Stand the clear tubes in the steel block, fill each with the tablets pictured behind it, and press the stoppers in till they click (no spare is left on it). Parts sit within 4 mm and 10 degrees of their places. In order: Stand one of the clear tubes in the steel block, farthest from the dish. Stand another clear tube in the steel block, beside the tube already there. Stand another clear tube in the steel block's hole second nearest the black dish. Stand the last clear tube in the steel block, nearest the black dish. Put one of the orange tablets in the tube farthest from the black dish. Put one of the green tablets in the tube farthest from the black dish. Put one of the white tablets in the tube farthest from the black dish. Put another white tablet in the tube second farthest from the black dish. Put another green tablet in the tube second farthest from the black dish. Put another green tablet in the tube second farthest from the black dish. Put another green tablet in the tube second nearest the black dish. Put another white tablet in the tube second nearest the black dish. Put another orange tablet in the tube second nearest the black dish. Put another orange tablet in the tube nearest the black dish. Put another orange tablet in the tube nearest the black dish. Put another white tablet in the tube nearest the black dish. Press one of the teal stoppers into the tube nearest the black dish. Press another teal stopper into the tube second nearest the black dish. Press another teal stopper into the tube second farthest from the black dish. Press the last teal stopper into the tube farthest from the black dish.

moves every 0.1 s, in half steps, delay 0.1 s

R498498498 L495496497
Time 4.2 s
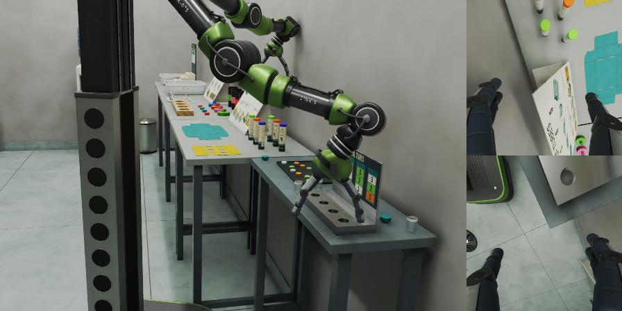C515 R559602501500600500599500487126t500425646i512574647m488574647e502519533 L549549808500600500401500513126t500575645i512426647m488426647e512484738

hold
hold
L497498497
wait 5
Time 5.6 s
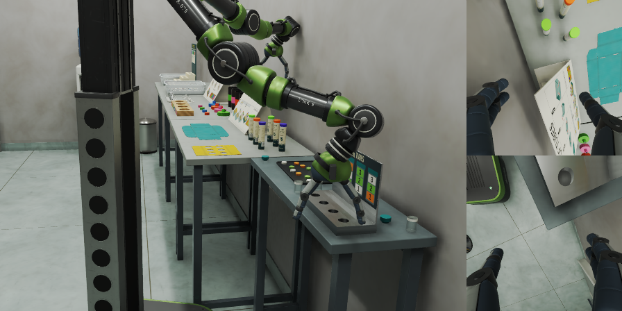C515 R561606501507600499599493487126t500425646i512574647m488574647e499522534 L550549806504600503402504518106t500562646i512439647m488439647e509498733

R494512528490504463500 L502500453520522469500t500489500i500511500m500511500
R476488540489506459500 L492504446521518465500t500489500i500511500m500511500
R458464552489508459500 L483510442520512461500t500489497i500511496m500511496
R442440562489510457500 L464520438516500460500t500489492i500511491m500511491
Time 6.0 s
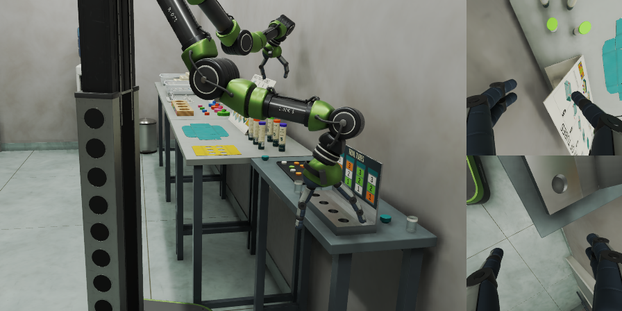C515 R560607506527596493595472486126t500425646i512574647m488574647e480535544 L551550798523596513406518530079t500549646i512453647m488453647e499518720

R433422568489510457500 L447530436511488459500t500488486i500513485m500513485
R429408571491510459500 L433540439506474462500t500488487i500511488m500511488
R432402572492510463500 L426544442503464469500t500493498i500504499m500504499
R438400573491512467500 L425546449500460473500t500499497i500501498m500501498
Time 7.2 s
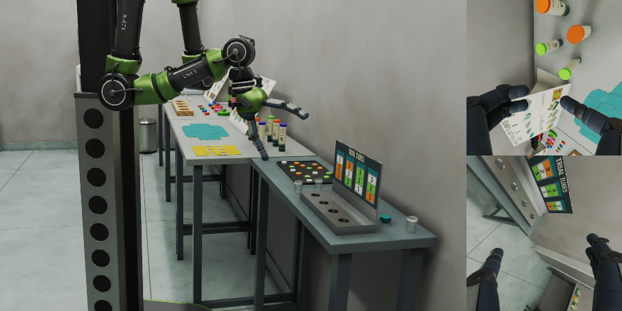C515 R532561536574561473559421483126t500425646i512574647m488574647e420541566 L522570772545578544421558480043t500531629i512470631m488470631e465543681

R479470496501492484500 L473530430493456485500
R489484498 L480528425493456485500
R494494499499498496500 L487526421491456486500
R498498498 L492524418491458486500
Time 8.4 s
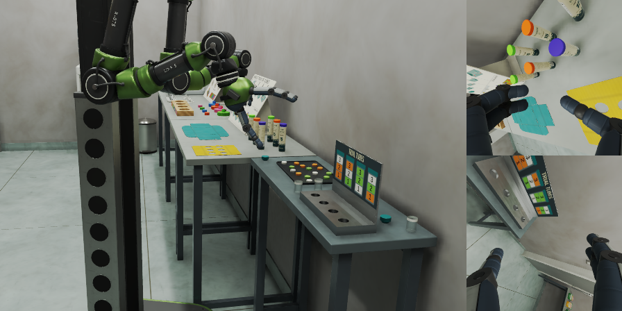C515 R529555536581554477552416485126t500425646i512574647m488574647e414539568 L516583735523580556474560425043t500531630i512470631m488470631e446543659

L495522448478460493500
L496522452476460495500
L498520455476460495500
L499518459474460495500
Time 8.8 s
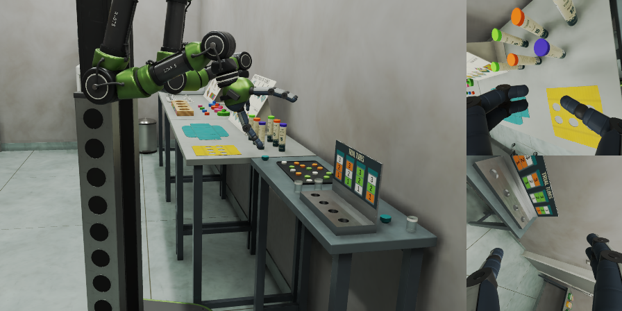C515 R529555536581554477552416485126t500425646i512574647m488574647e414539568 L515587726513586550495550414043t500531630i512470631m488470631e444543658

L500516463472462496500
L501516467471464496500
L503514469469466499500
L504514471467468499500
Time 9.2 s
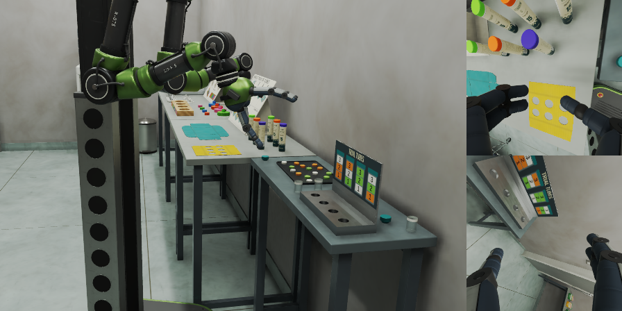C515 R529555536581554477552416485126t500425646i512574647m488574647e414539568 L515590720505593537517536408043t500531630i512470631m488470631e446543659

L504512472465468499500
L505512474465470497500
L505512476465472497500
L504512481467476499500
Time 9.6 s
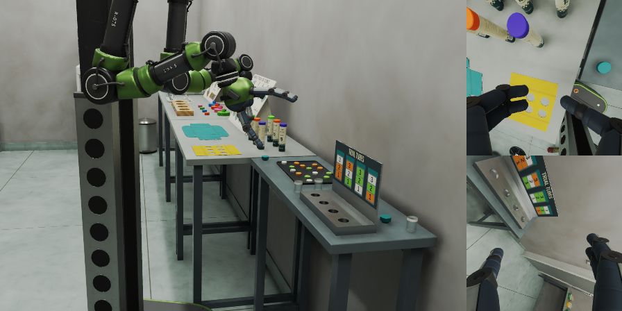C515 R529555536581554477552416485126t500425646i512574647m488574647e414539568 L516592715500598519534517408043t500531630i512470631m488470631e449544661

L505508485471480498500
L502506489479486498500
L500504492485492499500
L499502496492496500500
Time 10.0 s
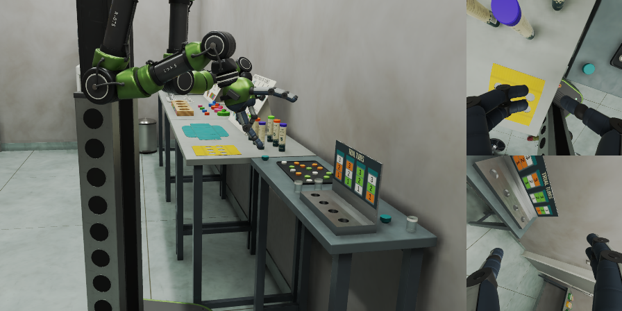C515 R529555536581554477552416485126t500425646i512574647m488574647e414539568 L517594712500600503544502410043t500531630i512470631m488470631e451544662

L500500498
hold
hold
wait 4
B500497498
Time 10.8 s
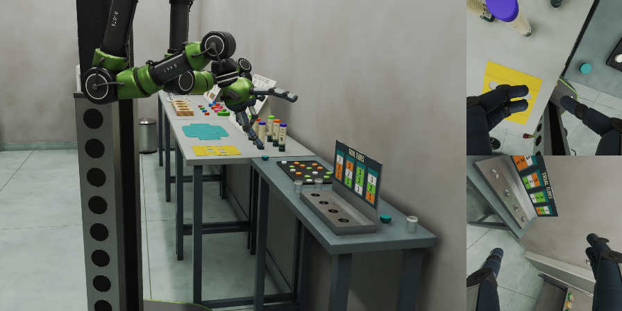C515 R529555536581554477552416485126t500425646i512574647m488574647e414539568 L517594711500600500546500411043t500531630i512470631m488470631e452544663

B502489492
B503478482
B505466472
B505455463
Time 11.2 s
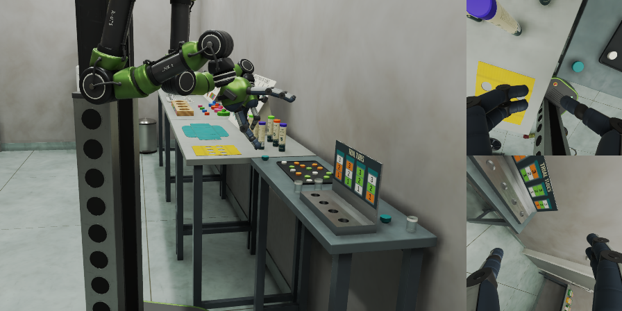C515 R525555525580554473551416484126t500425646i512574647m488574647e412539562 L521595701500600499541500409043t500531630i512470631m488470631e453544654

R497502486 B506445457
B506438452
B507434448
B507433446
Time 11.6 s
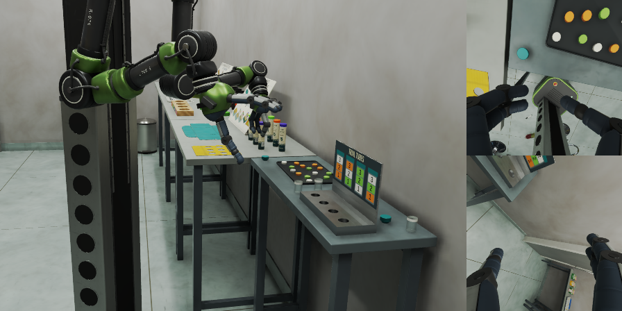C515 R510555487575554463548416476126t500425646i512574647m488574647e404539540 L530594662500600500529500404043t500531630i512470631m488470631e457544626

B507434446
B506437449
B506441453
B506448458
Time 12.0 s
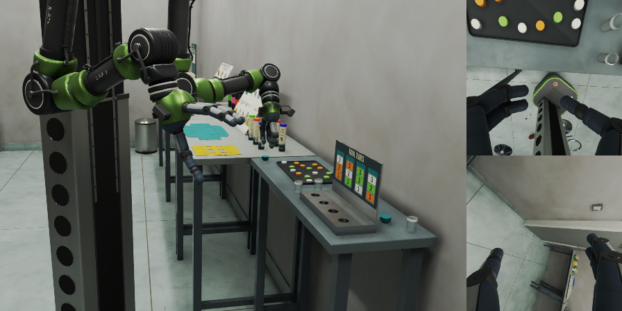C515 R489555450569554452544416469126t500425646i512574647m488574647e391539518 L534594620500600500514500401043t500531630i512470631m488470631e457544596

B505458465
B504469474
B503481485
B501492494
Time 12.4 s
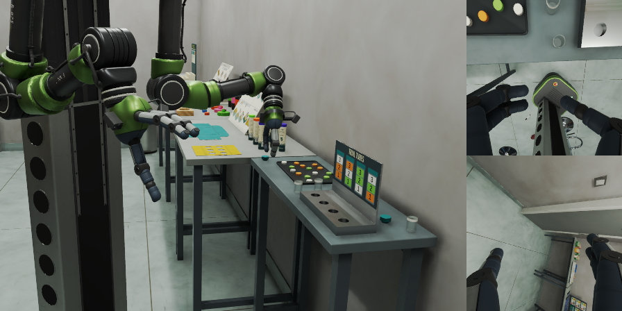C515 R475556431565554447542416466126t500425646i512574647m488574647e383539508 L534594597500600501506501400043t500531630i512470631m488470631e455544579

hold
hold
hold
hold
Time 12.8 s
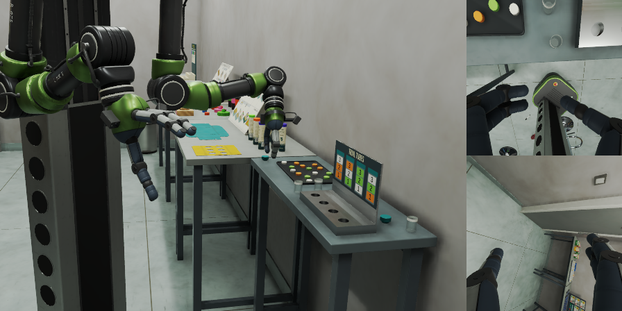C515 R475555433565554446542416466126t500425646i512574647m488574647e383539508 L534595599500600500506500400043t500531630i512470631m488470631e455544579

hold
R497502495 L497500497
R498512498e500512500 L498510498e500512500
R498528502e500528500 L498528502e500528500
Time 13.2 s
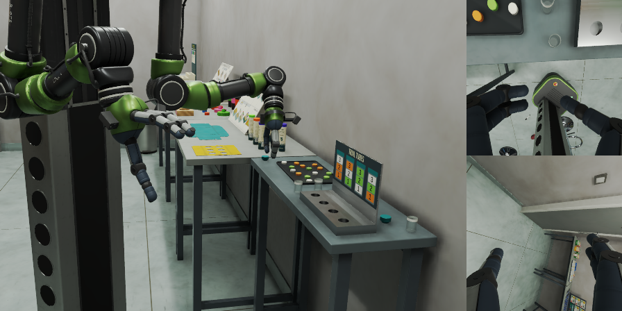C515 R475556432565554446542416466126t500425646i512574647m488574647e383539508 L534595597500600500506500400043t500531630i512470631m488470631e455544579

R499544504e498544500 L498546502e500544500
R498552502e498552500 L500554502e500552500
R498550500e500554500 L500550500e500554500
R498538498e502544500 L500536500e500544500
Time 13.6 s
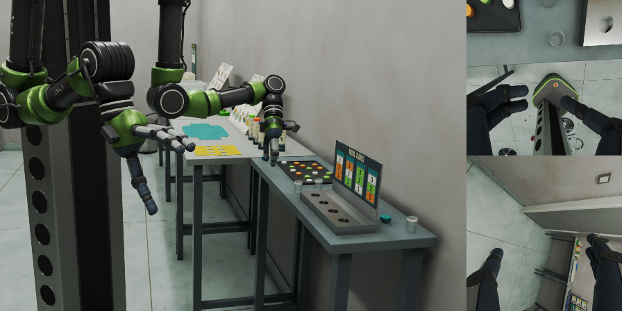C515 R475564432565554446542416466126t500425646i512574647m488574647e383547508 L534603598500600500506500400043t500531630i512470631m488470631e455552579

hold
L498506500
hold
hold
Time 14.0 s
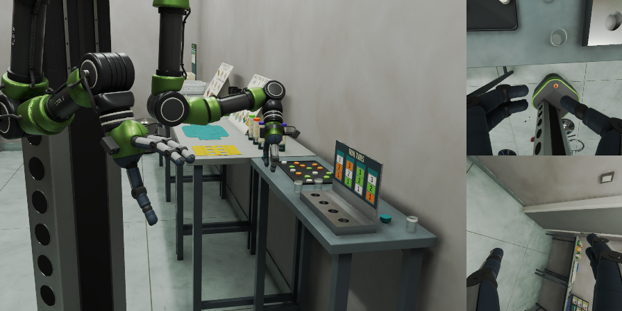C515 R475566432565554446542416466126t500425646i512574647m488574647e383551508 L534606598500600500506500400043t500531630i512470631m488470631e455555579

hold
L500490498
L502486498502498498500
L508502492503496495500
L514528489505494493500
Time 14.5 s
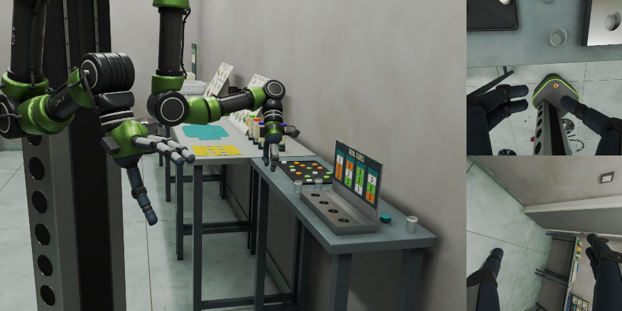C515 R475566432565554446542416466126t500425646i512574647m488574647e383551508 L534604598501600501507501400043t500531630i512470631m488470631e454555579

L520542488505494495500
L523538491503494495500
L531510499500500500500
L541484508497504503500
